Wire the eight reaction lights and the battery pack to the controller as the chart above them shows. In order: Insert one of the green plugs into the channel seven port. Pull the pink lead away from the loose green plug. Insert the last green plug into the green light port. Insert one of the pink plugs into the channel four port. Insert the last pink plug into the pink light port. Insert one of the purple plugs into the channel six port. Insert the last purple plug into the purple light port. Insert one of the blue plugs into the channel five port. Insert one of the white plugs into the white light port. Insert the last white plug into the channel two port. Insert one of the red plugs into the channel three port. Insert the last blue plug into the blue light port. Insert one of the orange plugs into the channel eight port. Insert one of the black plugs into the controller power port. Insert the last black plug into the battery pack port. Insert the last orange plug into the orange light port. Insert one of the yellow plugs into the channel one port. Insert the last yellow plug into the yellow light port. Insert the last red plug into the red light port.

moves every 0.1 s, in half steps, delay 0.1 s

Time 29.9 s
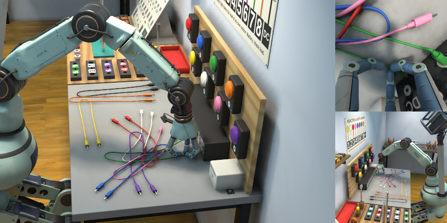C531 R523750589512599504594488531010t500477632i508502636m492502636e447637600

R498490501
R487470501
R474448499
R458422502
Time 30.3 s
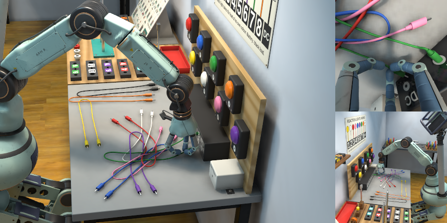C531 R521744589512599504594487531010t500477634i508501636m492501636e443633600

R446404504499502498500
R438396505501504497500
R435392508502506499500
R438390511500506500500
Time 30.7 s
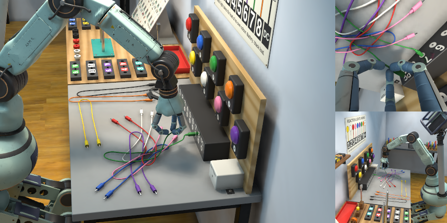C531 R508721590514599504595485529010t500477634i508501636m492501636e425616603

R445388517500504500500
R456384524502504499500
R469382531502504499500
R494388545502506499500
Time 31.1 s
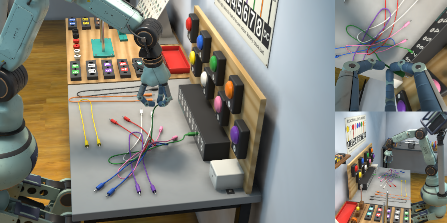C531 R498697595516599504595483526010t500477634i508501636m492501636e407606608

R517402560502506499500
R547452572502504499500
R574504579499504498500
R590538576501504497500
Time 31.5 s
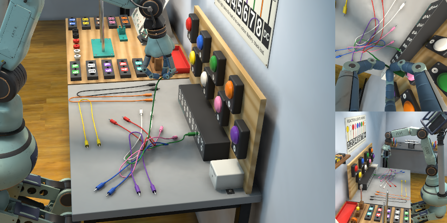C531 R507685610518598504596482522010t500477634i508501636m492501636e411608610

R593548567501504497500
R585538548
R578526536
R559512520
